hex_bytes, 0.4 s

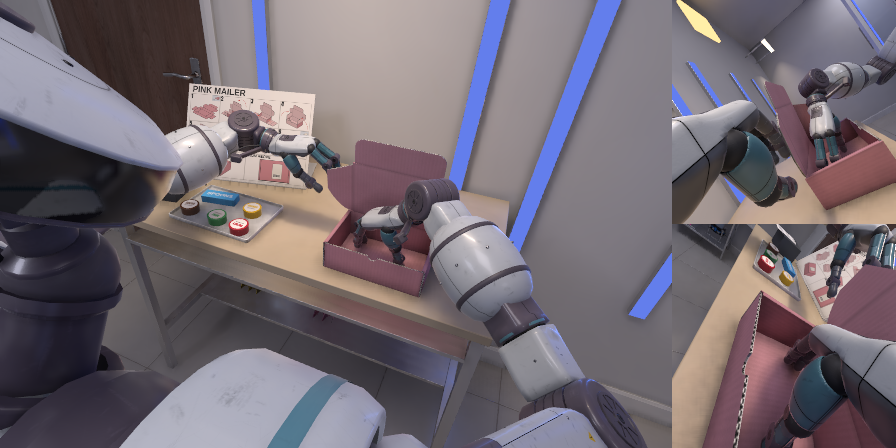R 134 625 761, 10 99 13, -72 -2 70, 110, tips 19 -7 153, 29 124 155, 6 122 155. L -10 498 890, 62 77 -17, -73 64 23, 31, tips 21 -32 153, 30 -83 155, 6 -84 154. Base. Camera 1445, 2 58 82, 100 -4 0

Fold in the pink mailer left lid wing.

80080080080080080032E7FE8228038008008008008008009F16E18B573674771FBD3800800800800800800800800800800800800
